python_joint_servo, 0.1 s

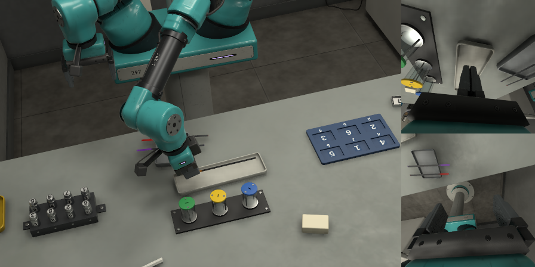R joints -13 17 109 -23 60 25, 539 -253 243, 0 0 -100, 0 -100 0, 94. L joints -28 68 61 -31 73 -41, 736 -57 51, -2 25 -97, -100 -10 -1, 1. Camera 1795 -85 1186, -72 4 -69, 16 98 -10
right.servo_j([-0.227, 0.302, 1.900, -0.394, 1.056, 0.443])
right.gripper.move(0.094)
left.servo_j([-0.496, 1.187, 1.068, -0.538, 1.266, -0.708])
left.gripper.move(0.001)

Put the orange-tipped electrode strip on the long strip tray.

left.servo_j([-0.495, 1.188, 1.074, -0.538, 1.260, -0.706])
left.gripper.move(0.000)
